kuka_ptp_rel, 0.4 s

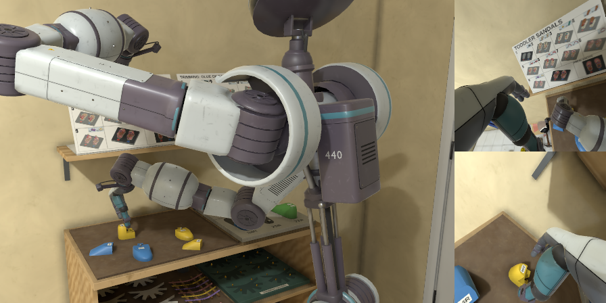R joints 48 4 -33 78 -11 -91 45, 803 -56 84, -6 -15 -99, 93 -36 0, 49, tips 22 10 153, 21 105 154, 9 54 93. L joints 119 41 -89 113 74 -86 73, 648 67 520, 0 0 -100, -100 0 0, 119, tips 22 14 152, 30 -130 154, 6 -130 154. Torso joints 558. Camera -486 877 688, 63 -75 -22, -77 -64 0

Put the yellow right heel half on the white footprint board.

R: PTP_REL {A1 -1.09, A2 -0.31, A3 -0.83, A4 -2.77, A5 -1.53, A6 2.99, A7 1.33}
R: GRIP(26.2)
R: SET_thumb({thumb_x 0.1, thumb_y 12.2, thumb_z 0.0})
R: SET_index({index_x 1.0, index_y -13.8, index_z 0.0})
